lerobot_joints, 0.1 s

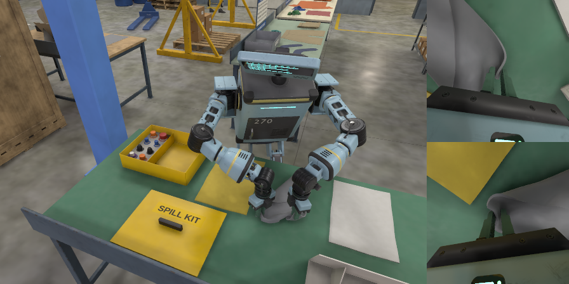R joints 115 27 -107 90 89 -72 31, 529 -128 15, 0 1 -100, -53 85 1, 15. L joints 118 6 -110 68 -81 72 159, 564 14 36, 0 -1 -100, 99 14 0, 14. Torso joints 407. Base. Camera 1323 -366 996, -81 4 -59, 5 100 -1
{"right_j1.pos": 114.6, "right_j2.pos": 26.9, "right_j3.pos": -107.2, "right_j4.pos": 89.7, "right_j5.pos": 88.6, "right_j6.pos": -71.7, "right_j7.pos": 31.5, "right_grip.pos": 13, "left_j1.pos": 117.7, "left_j2.pos": 5.8, "left_j3.pos": -110.0, "left_j4.pos": 68.4, "left_j5.pos": -81.1, "left_j6.pos": 71.8, "left_j7.pos": 158.9, "left_grip.pos": 13, "t1.pos": 406.8, "forward.pos": 0.0, "left.pos": 0.0, "turn_left.pos": 0.0}

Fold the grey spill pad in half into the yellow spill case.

{"right_j1.pos": 114.4, "right_j2.pos": 26.6, "right_j3.pos": -107.5, "right_j4.pos": 89.4, "right_j5.pos": 88.2, "right_j6.pos": -71.8, "right_j7.pos": 31.4, "right_grip.pos": 10, "left_j1.pos": 117.6, "left_j2.pos": 5.6, "left_j3.pos": -109.9, "left_j4.pos": 68.0, "left_j5.pos": -81.0, "left_j6.pos": 71.9, "left_j7.pos": 158.8, "left_grip.pos": 9, "t1.pos": 406.6, "forward.pos": 0.0, "left.pos": 0.0, "turn_left.pos": 0.0}
